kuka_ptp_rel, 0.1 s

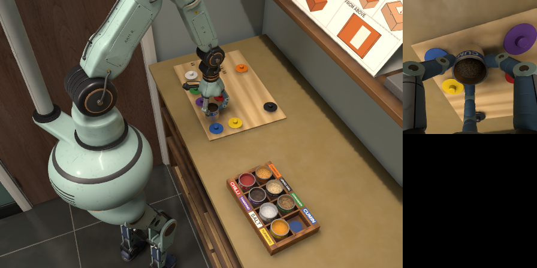R joints 20 36 123 4 18 -35, 377 -140 65, 0 0 -100, 98 19 0, 48, tips 0 -32 146, 27 16 146, -28 16 146. Torso joints 322. Base. Camera -448 -759 1090, 51 42 -75, 60 -80 -4

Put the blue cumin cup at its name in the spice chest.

PTP_REL {A1 2.65, A2 -1.36, A3 0.31, A4 0.32, A5 1.13, A6 0.08}
GRIP(32.8)
